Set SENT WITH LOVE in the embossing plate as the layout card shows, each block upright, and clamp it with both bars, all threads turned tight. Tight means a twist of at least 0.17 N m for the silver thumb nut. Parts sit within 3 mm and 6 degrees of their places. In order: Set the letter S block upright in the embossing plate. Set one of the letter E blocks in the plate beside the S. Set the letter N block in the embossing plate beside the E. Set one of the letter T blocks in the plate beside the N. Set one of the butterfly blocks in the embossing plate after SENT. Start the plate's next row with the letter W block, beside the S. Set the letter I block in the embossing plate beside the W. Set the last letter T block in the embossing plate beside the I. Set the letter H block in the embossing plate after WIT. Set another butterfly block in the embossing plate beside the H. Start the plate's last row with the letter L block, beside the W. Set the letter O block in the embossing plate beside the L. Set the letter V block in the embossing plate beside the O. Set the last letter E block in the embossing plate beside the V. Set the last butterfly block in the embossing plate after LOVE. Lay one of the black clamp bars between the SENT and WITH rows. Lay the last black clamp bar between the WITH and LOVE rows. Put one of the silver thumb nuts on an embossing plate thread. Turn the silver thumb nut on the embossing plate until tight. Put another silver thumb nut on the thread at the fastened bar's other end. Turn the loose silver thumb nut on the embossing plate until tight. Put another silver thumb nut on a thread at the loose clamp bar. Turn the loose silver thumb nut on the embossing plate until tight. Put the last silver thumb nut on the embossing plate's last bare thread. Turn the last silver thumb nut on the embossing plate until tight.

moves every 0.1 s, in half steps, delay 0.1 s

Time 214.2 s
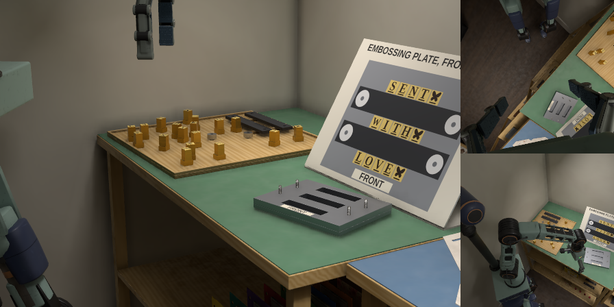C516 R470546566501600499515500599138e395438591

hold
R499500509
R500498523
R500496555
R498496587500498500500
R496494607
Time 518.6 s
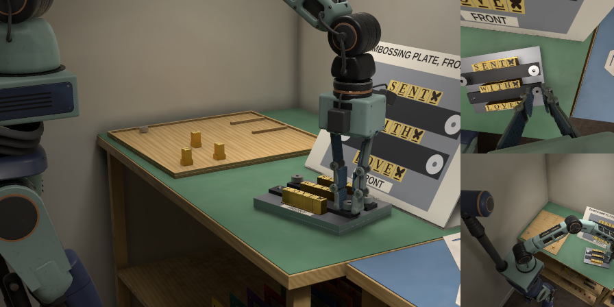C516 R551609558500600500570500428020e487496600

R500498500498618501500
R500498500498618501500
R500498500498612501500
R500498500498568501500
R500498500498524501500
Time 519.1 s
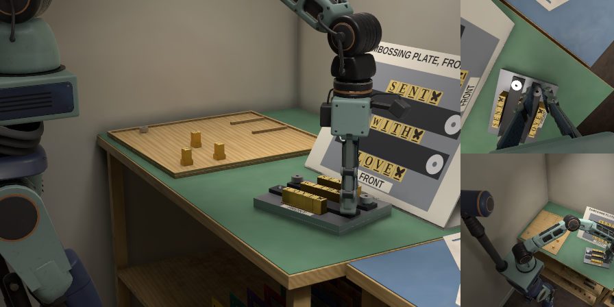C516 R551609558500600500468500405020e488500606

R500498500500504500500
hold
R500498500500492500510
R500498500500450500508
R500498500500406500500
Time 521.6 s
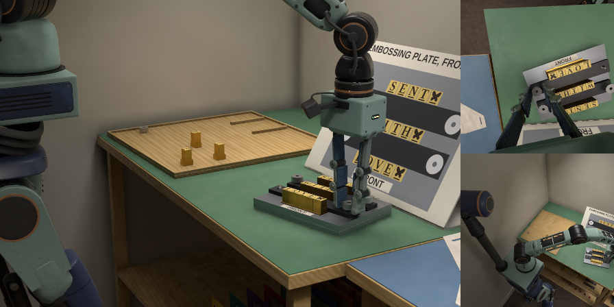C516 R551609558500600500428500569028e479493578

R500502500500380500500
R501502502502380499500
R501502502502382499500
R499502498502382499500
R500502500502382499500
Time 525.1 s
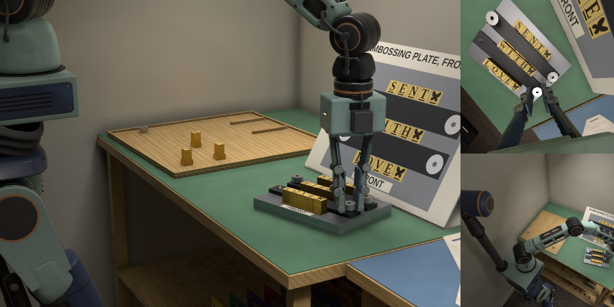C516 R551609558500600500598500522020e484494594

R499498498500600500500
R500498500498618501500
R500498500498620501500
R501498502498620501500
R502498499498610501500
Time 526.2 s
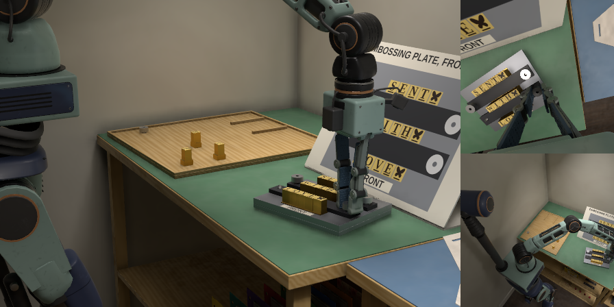C516 R551609558500600500545500411021e487498602

hold
hold
R497496499500502500512
hold
hold
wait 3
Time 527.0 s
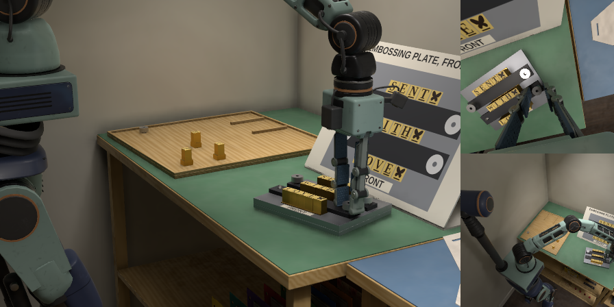C516 R551608558500600500544500410033e487497602

hold
hold
R502502499
hold
R501502502
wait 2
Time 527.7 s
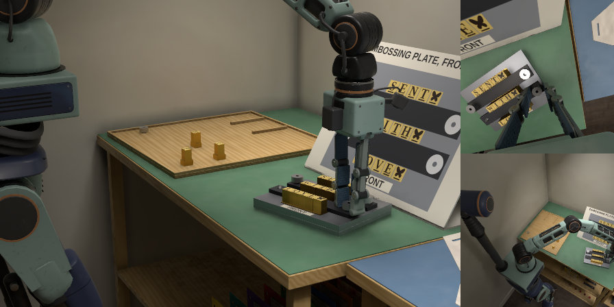C516 R551609558500600500544500410033e487498602

hold
R499488498
R500472500
R495456510500494500500
R483450525500486500500
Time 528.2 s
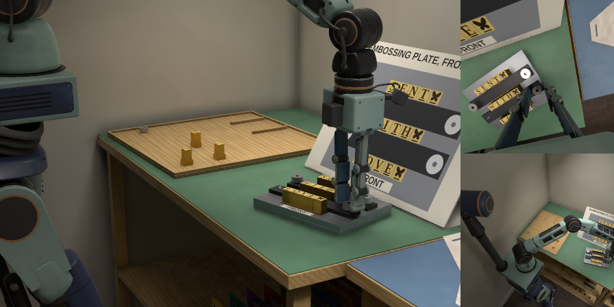C516 R551606558500600500544500410033e487496602

R464462555500468500500
R444480584500452500500
R433494601501444502500
R430498606501440502500
R429500607501438502500
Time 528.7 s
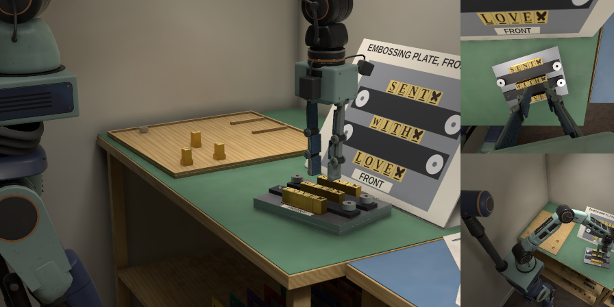C516 R540598575501600500571500430033e479478613

R429500607503438501500e455442528
R429500607503438503500e453448524
R430498604503438503500
R429500609503436501500
R429500607503438501500
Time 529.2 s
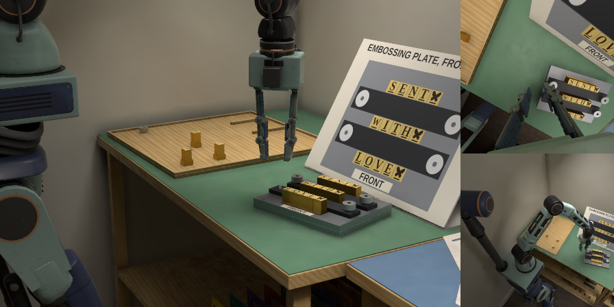C516 R520598603500600501598500482033e466462622

R427500607503438501500
R430500604503440501500
R429500609503438501500
R430500606503438501500
R430500606503438501500
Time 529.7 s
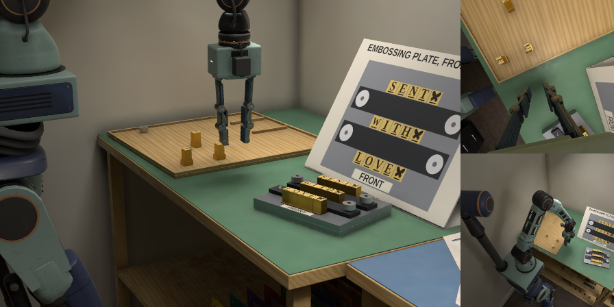C516 R501598632499600502592500539033e455454630

R429500609502438499500
R429498609502438499500
R430498606503438501500
R429500607504438501500
R430500606504438499500
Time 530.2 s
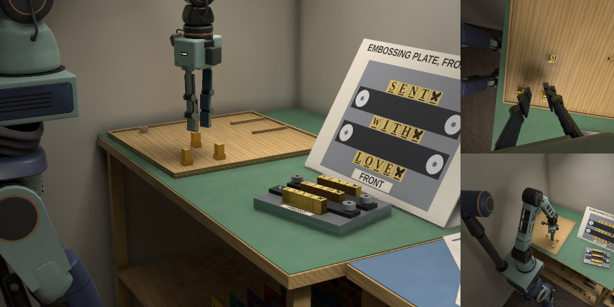C516 R481598662499600502554499584033e445451641

R430500606504438499500
R430500606504438499500
R430500606502438499500
R429500607502438499500
R430502606504440499500
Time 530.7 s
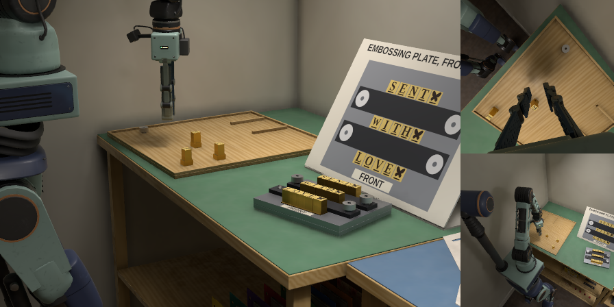C516 R462598690499600503499497600033e437452652

R438504597504444499500e493518536
R448514577503454501500e502524537
R466528554503470501500e504528537
R482536527502484499500
R493536511502494499500
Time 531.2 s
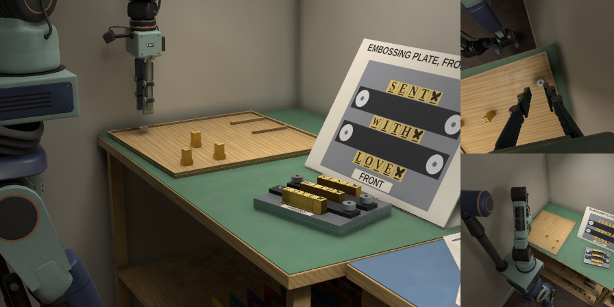C516 R446601713498600504454496589033e434458664

R501524502
R500512500
R500504500
hold
hold
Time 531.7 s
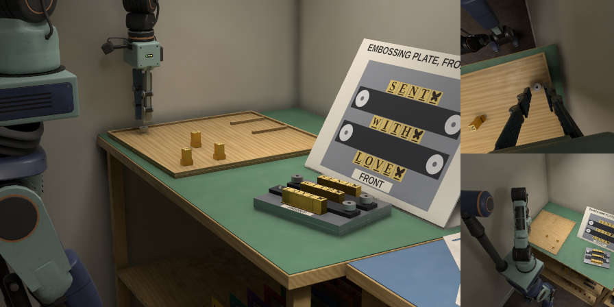C516 R445607715498600504452495588033e435462668

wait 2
R500508500
R503516501
R503526501
R500530500
R500524500
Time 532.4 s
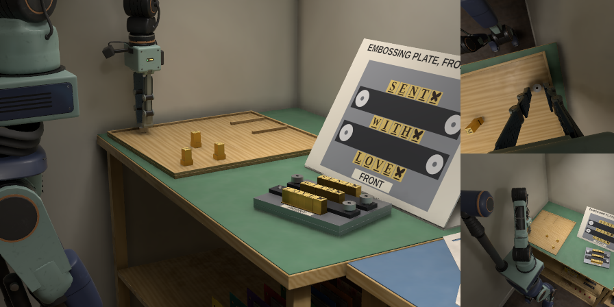C516 R446610715498600504452495588033e436464670

R499514498
R500506500
hold
hold
R500500500500500500467
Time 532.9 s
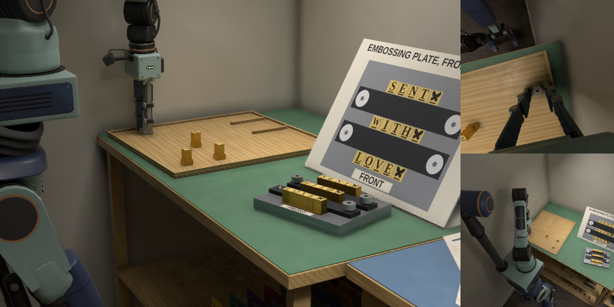C516 R446614715498600505452495588033e437466672

hold
hold
hold
hold
hold
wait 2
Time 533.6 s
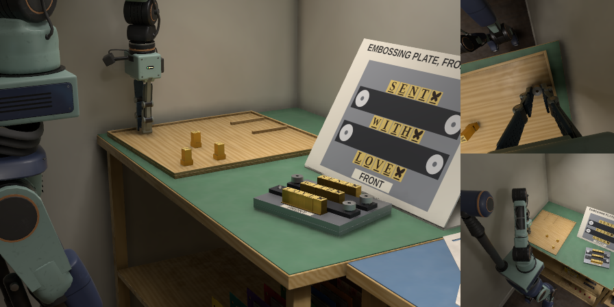C516 R446614715498600505452495588022e437466672

hold
hold
R500486500
R500470500
R501446497
R504432492500496500500
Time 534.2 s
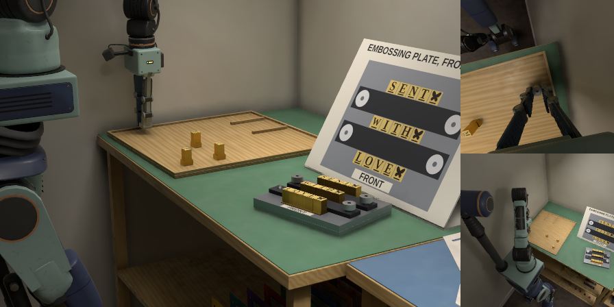C516 R446609715498600505452495588021e436464670

R518442471500480500500
R534464444500464500500
R551486415500448500500
R562496397499434498500
R564500390499430498500
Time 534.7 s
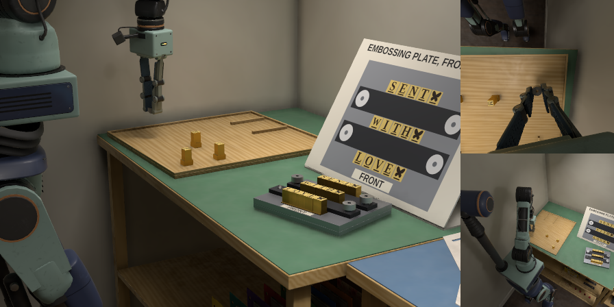C516 R454599700498600505427495568021e439455655

R566500389499428498500
R568500388499428498500
R566502389501430496500
R566502389501428496500
R566500389499428498500
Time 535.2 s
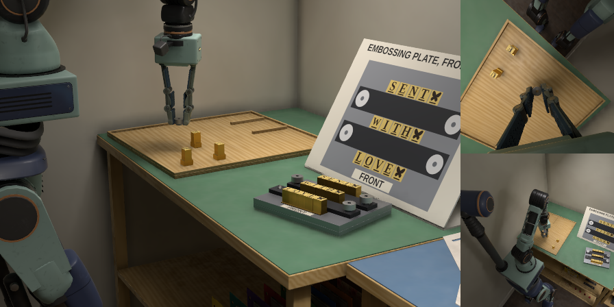C516 R473599670499600504400498507021e452452632

R566500391499430498500
R568500388499428498500
R567500386499428496500e516518393
R568500388499428498500e513522394
R569500388499426498500e505526397
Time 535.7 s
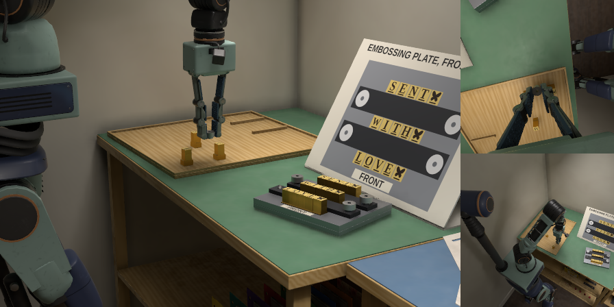C516 R491599640499600502417500444021e459455605

R566502391501428497500
R568502388501428496500
R569500388499428496500
R567500393499430498500
R567502393499428498500
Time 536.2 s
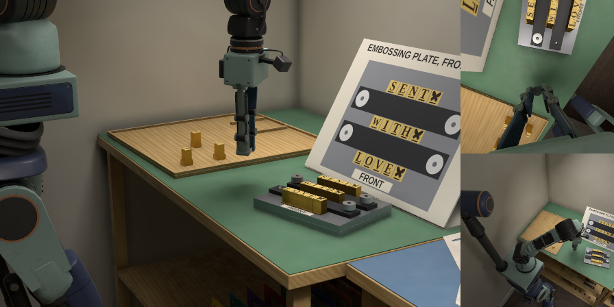C516 R510599609499600501470501405021e459465578

R561508399499434498500
R551512415499444498500
R535520442499460496500
R519526470499480496500
R507520489497492499500
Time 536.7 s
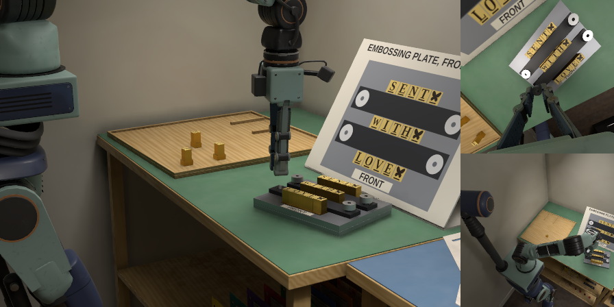C516 R523602587500600501519501402021e458478561

R502512499
hold
hold
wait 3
R499502498
R496506495
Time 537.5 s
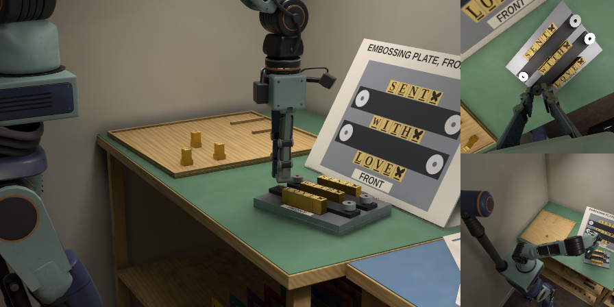C516 R524604587500600500521500402021e460480561

R497510497
R499510498
R500510500
R500510500
hold
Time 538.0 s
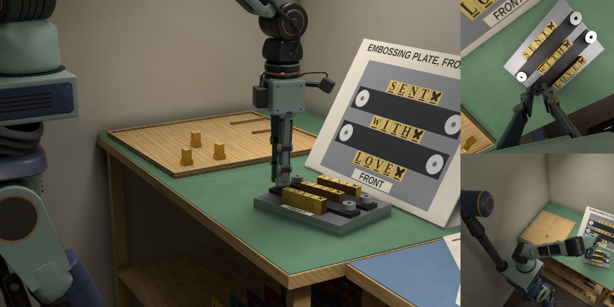C516 R524607586500600500521500402021e460481560

hold
hold
hold
R502500499500550500500
R500500500500600500500e508480525
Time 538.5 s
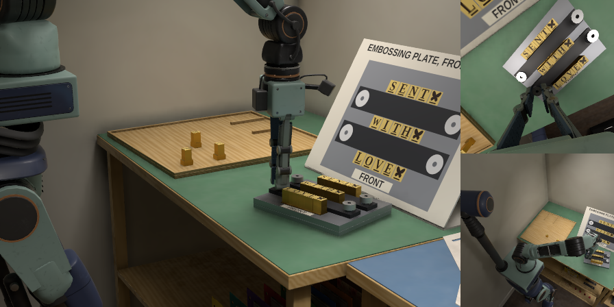C516 R523607586500600500517500401020e461482560

R500500500497618499500
R500500500497618499500
R502498499498620501500
R501498497498618501500
R499498498498620501500
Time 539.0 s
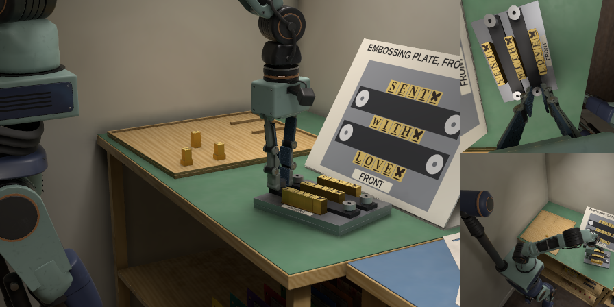C516 R523608586500600501420501441020e463476569

R500498500498618501500e512484540
R500498500497620503500
R500498500497618503500
R500498500498618501500
R500498500498620501500
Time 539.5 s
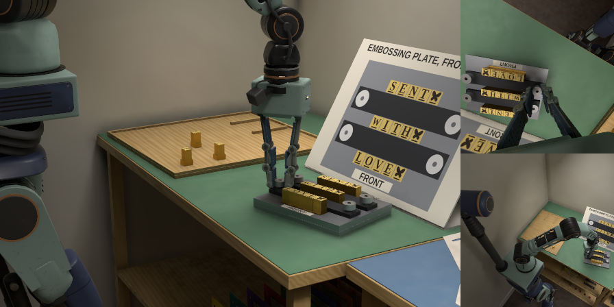C516 R524608587500600500411500546020e466471580

R500498500499618503500
R500498500498618501500
R500498500498620501500
R500498500498620501500
R500498500498620501500
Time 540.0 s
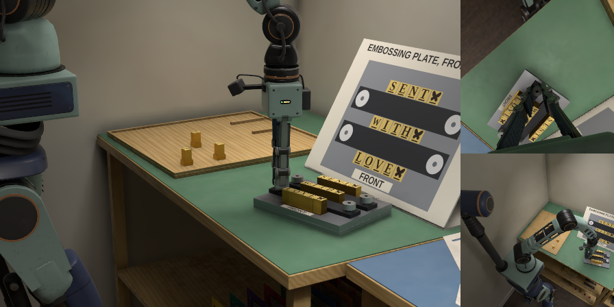C516 R524608586500600501502499600020e469469592

R502498499498618501500
R503498501498618501500
R503498501498618501500e510504541
R503498501498618501500
R503498501498618501500
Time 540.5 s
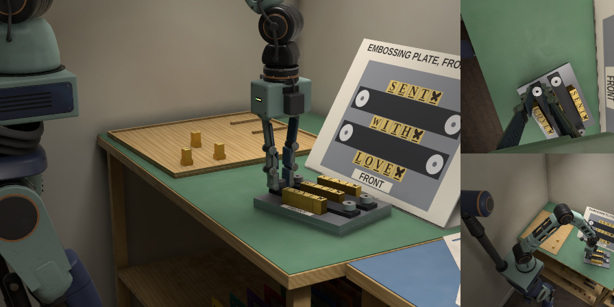C516 R523608586500600500591499542020e472469604

R504498501498620501500
R504496501498618501500
R504496501498616501500
R504496501498618501500
R504492499498620501500
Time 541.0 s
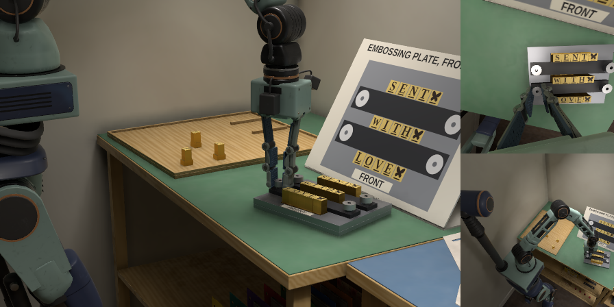C516 R523608587500600500578500437020e475471616

R506488498498620501500
R506486498497616499500
R506486498497610499500
R506486498497570499500
R506486498497524499500
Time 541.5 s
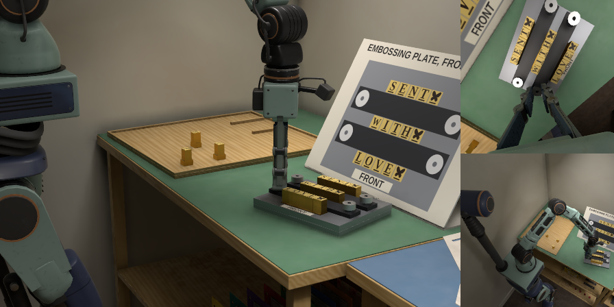C516 R523608587499600501484501401020e477477628

hold
hold
R504490499499450498510
R502494499499400498508e490474457
R502496499501378497500
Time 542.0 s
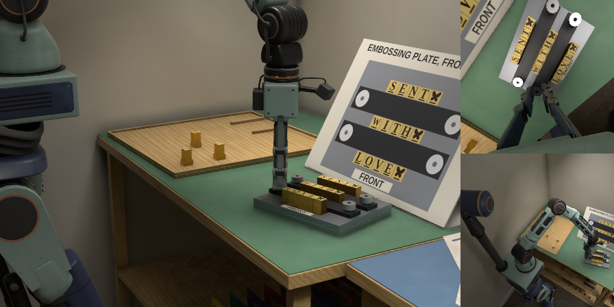C516 R523608587500600500502500400023e477477628

R497500499502378499500
R497502499501380502500
R498500501501380502500
R500500500502380499500
R500500500502382499500
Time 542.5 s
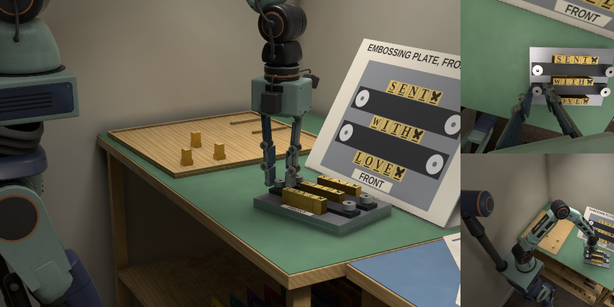C516 R523607587500600500591500459029e474471616

R498500501502380499500
R500500500502380499500
R499500498500382500500
R500500500500382500500
R499500503503382501500
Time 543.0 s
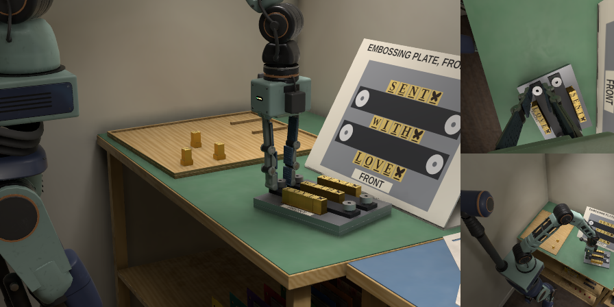C516 R523608586500600500576500565029e472469604

R498500501503384501500
R499500498502382499500
R500500500502380499500
R500500500500380500500
R500500500500380500500
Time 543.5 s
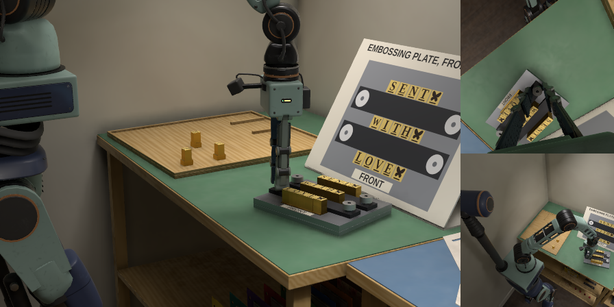C516 R523607586500600500475500597029e469469592

R500500500502382499500
R500500500502382499500
R500500500502382499500e487514449
R500500500500382500500
R499500498500382500500
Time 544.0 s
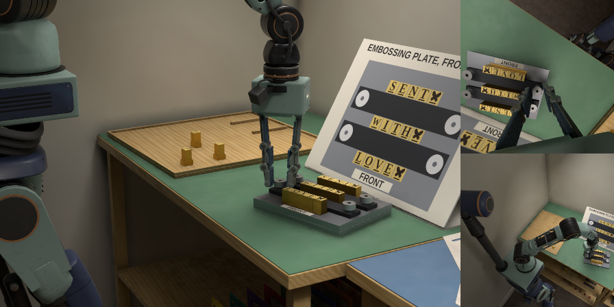C516 R523607586500600500402500521029e466471580

R501500502502380499500
R500500500503382501500
R500500500502390499500
R500500500502432499500
R500500500500478500500
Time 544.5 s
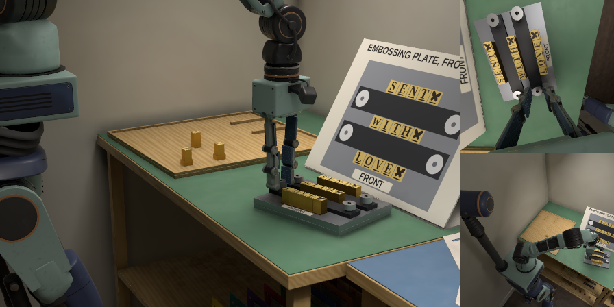C516 R523607586500600500434500425029e463476569

R500500500500496500500
hold
R500500500
R500500500500510500472
R500502500500550500500
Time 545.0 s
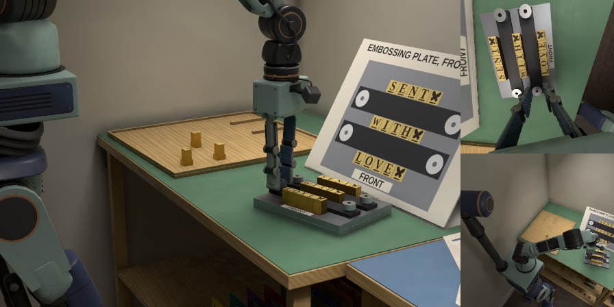C516 R523607586500600500437500423028e463476568

R501502502498594501500
R500500500498614501500e513484538
R500500500498618501500
R500502500498618501500
R500502500498620501500
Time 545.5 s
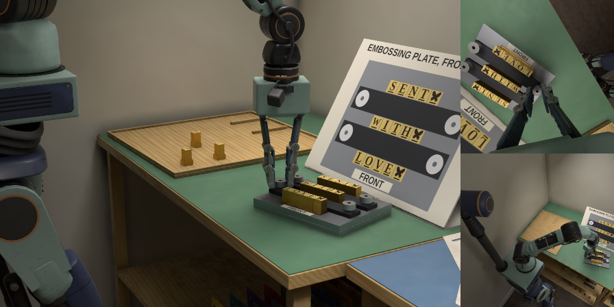C516 R523607586500600501400500502021e465473576

R500502500499620503500
R500502500499618503500
R500502500497618503500
R500502500497618503500
R500502500498620501500
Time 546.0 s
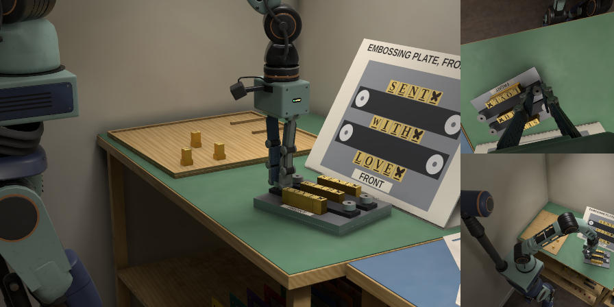C516 R524608586500600500459500591021e468469588

R499502498498618501500
R500502500498620501500
R500502500498618501500
R500502500498618501500e510502541
R500502500498618501500
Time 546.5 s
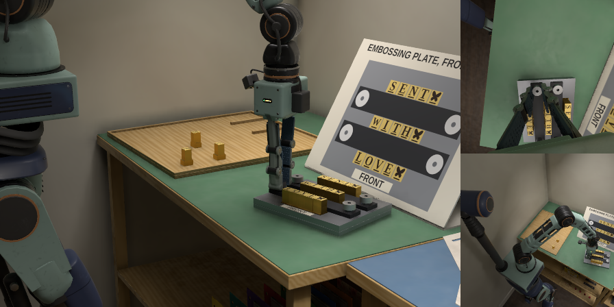C516 R523608586500600501564499577021e471469600

R500502500498618501500
R500502500496618501500
R500502500497618503500
R500502500499620503500
R500502500498620501500
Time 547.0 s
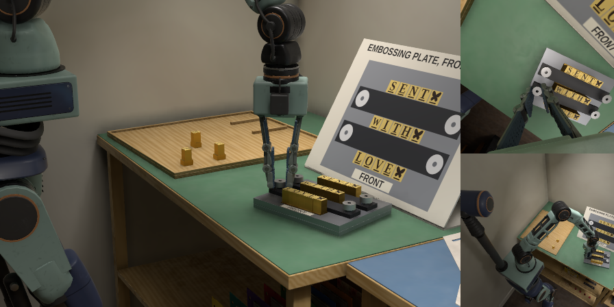C516 R523608587500600501597500476021e473470611

R500500500498618501500
R502500499498618501500e507514540
R502500499498618501500
R502500499498616501500
R502500499498620501500
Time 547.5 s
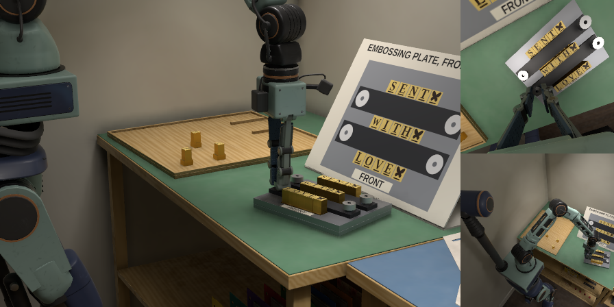C516 R523608587500600501521501402021e476474622

R502500499498616501500
R502500499498610501500
R502500499498568501500
R502500499498524501500
hold
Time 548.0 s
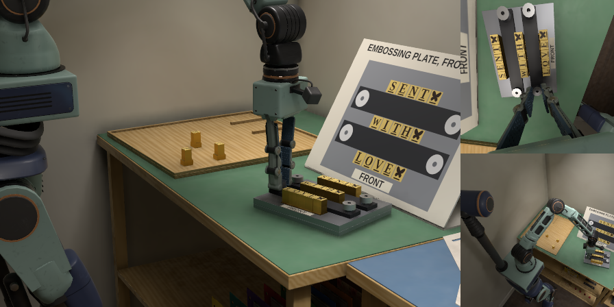C516 R523608587500600501439501421021e477479632

hold
R502500499500450500510
R500500500500400500507
R497502499500378500500
R498500501500378500500
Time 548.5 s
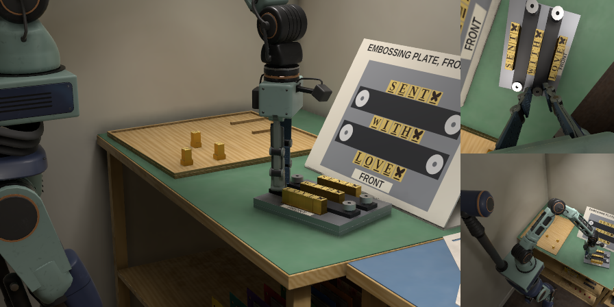C516 R523608587500600500482500402028e477477629

R500500500500382500500
R500500500500382500500
R499500498500380500500
R500500500502382499500
R500500500503380501500
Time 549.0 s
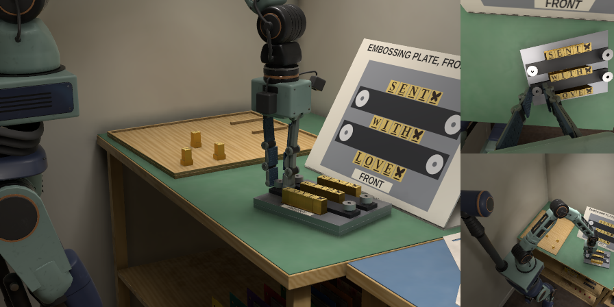C516 R523608587500600500581500441028e475472619

R500500500501382502500
R500500500502380499500
R500500500502382499500e488490447
R499498498502382499500
R500498500502380499500
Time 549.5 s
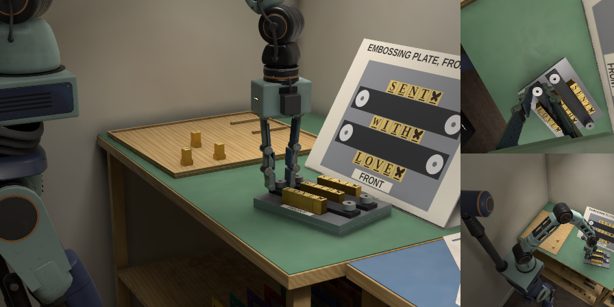C516 R523608587500600500589500546028e473469606

R498500501501382502500
R500502500500382500500
R500502500502384499500
R498500501503382501500
R498500501503380501500
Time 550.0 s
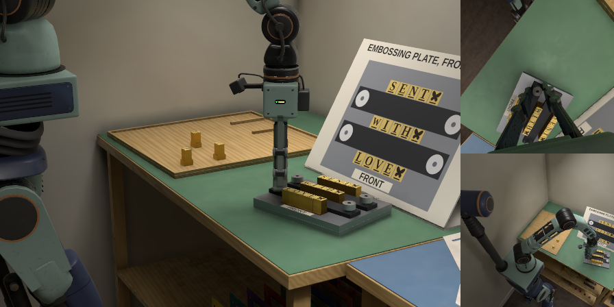C516 R523608586500600500497500600028e470469595

R500500500502382499500
R502500499502382499500
R500500500500382500500
R500500500502382499500
R500500500502382499500
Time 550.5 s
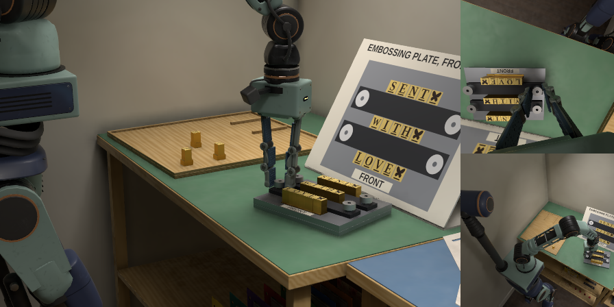C516 R523608586500600500409500541028e467471583

R500500500502382499500
R501500502502380499500
R500500500502380499500e488522451
R502500499502392499500
R500500500500434500500
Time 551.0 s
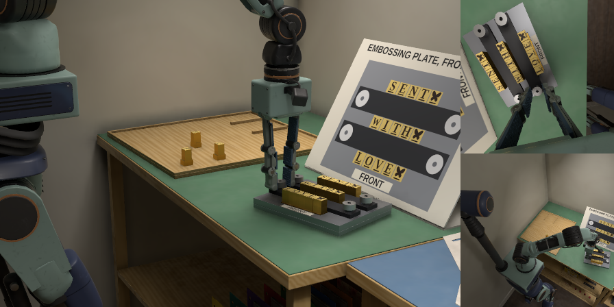C516 R523608586500600500423500436028e464475571

R500500500500476500500
hold
hold
R500500500500552500472
R501500502498600501500
